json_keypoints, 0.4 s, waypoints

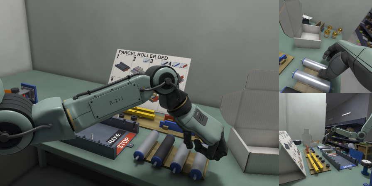R 601 -419 907, 33 7 -94, 8 -100 -5, 45, tips 20 23 149, 30 87 150, 8 88 150, -13 48 80. Camera 15 -529 1283, 81 46 -35, 51 -86 6
{"arm": {"points": [561.3, -428.0, 1019.5, 598.8, -387.1, 908.3, 603.9, -451.6, 905.1], "thumb": [19.6, 23.4, 148.8], "index": [30.3, 86.6, 150.2], "middle": [7.9, 87.9, 149.9], "ring": [-13.5, 48.0, 79.9]}}

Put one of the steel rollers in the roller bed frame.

{"arm": {"points": [566.6, -427.9, 1006.9, 604.4, -388.9, 895.5, 609.5, -450.6, 892.9], "thumb": [19.6, 25.4, 148.7], "index": [30.3, 86.1, 150.2], "middle": [7.9, 85.6, 149.4], "ring": [-13.5, 49.0, 79.9]}}
